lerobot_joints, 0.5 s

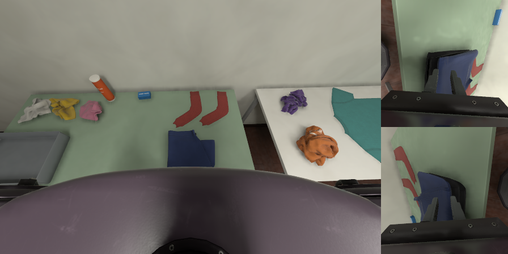R joints -3 36 -97 96 73 -33 -54, 231 -118 89, 73 2 -69, -69 -2 -73, 26. L joints 2 32 -105 93 81 -38 -52, 225 117 90, 73 3 -68, 68 3 73, 26. Torso joints 942. Base. Head 0 62. Camera 115 0 854, 47 0 -88, 0 -100 0
{"right_j1.pos": -3.1, "right_j2.pos": 35.9, "right_j3.pos": -96.7, "right_j4.pos": 96.2, "right_j5.pos": 72.7, "right_j6.pos": -32.7, "right_j7.pos": -54.1, "right_grip.pos": 24, "left_j1.pos": 1.6, "left_j2.pos": 32.2, "left_j3.pos": -104.8, "left_j4.pos": 93.3, "left_j5.pos": 81.2, "left_j6.pos": -38.2, "left_j7.pos": -52.0, "left_grip.pos": 24, "t1.pos": 941.7, "forward.pos": 0.0, "left.pos": 0.0, "turn_left.pos": 0.0, "pan.pos": 0.0, "tilt.pos": 62.0}

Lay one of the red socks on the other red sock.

{"right_j1.pos": -2.7, "right_j2.pos": 41.6, "right_j3.pos": -94.5, "right_j4.pos": 111.9, "right_j5.pos": 71.2, "right_j6.pos": -44.5, "right_j7.pos": -62.2, "right_grip.pos": 24, "left_j1.pos": -5.4, "left_j2.pos": 38.5, "left_j3.pos": -93.3, "left_j4.pos": 110.3, "left_j5.pos": 76.2, "left_j6.pos": -43.7, "left_j7.pos": -63.6, "left_grip.pos": 24, "t1.pos": 941.8, "forward.pos": 0.0, "left.pos": 0.0, "turn_left.pos": 0.0, "pan.pos": 0.0, "tilt.pos": 62.0}
